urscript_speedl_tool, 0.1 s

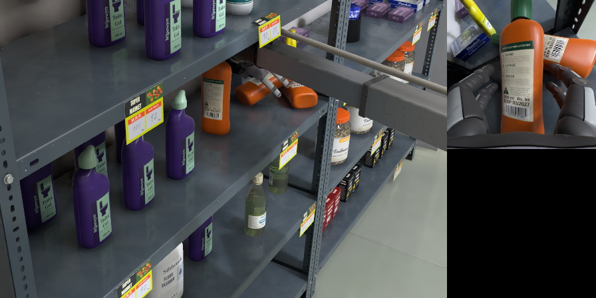R 156 757 1752, 43 68 59, 62 26 -74, 91, tips 19 -53 146, 18 53 147, -18 53 146, -18 -53 147. Camera 1617, 1 49 87, 100 -3 0

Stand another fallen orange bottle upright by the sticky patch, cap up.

speedl(in_tool([-0.018, 0.003, 0.006, -0.35, -0.02, -0.05]), a=5)
rq_move(93)
set_thumb([0.000, 0.020, 0.000])
set_index([0.000, -0.020, 0.000])
set_middle([0.000, -0.020, 0.000])
set_ring([0.000, 0.020, 0.000])
